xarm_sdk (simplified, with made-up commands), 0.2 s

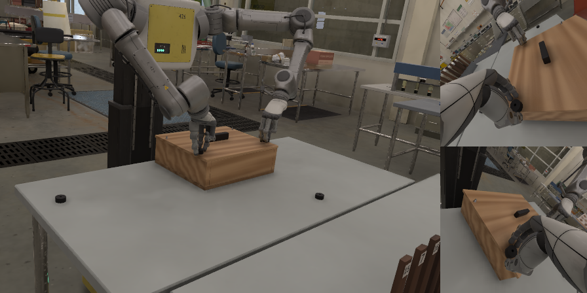R 552 -162 127, 0 3 -100, -46 89 3, 34, tips 14 25 134, 26 76 135, 6 76 135, -11 43 71. L 548 164 127, 0 -2 -100, -45 89 -2, 35, tips 14 -25 134, 26 -76 136, 7 -76 135, -11 -44 71. Base. Camera 1503 -965 529, -70 65 -30, 66 75 10
right.set_servo_cartesian([551.5, -162.2, 126.7, 178.4, 0.5, -152.9])
right.set_gripper_position(283)
right.move_thumb(14.5, 25.5, 133.6)
right.move_index(26.1, 76.2, 135.5)
right.move_middle(6.4, 76.1, 135.0)
right.move_ring(-10.6, 43.4, 71.2)
left.set_servo_cartesian([548.5, 164.4, 127.4, -178.7, -0.4, -153.1])
left.set_gripper_position(288)
left.move_thumb(14.3, -24.8, 134.4)
left.move_index(25.6, -76.0, 135.7)
left.move_middle(7.4, -76.4, 135.0)
left.move_ring(-10.5, -43.7, 70.9)
base.move(0.0, 0.0, 0.0)

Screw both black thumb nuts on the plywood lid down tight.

right.set_servo_cartesian([551.8, -160.8, 126.8, 178.4, -0.2, -124.1])
right.set_gripper_position(288)
right.move_thumb(14.7, 25.3, 133.7)
right.move_middle(6.4, 76.3, 135.0)
right.move_ring(-10.6, 43.4, 71.1)
left.set_servo_cartesian([548.7, 163.6, 127.6, -178.2, -0.2, -124.1])
left.set_gripper_position(290)
left.move_thumb(14.0, -24.7, 134.2)
left.move_index(25.7, -76.6, 135.7)
left.move_ring(-10.5, -43.5, 70.6)
base.move(-0.1, 0.1, 0.0)
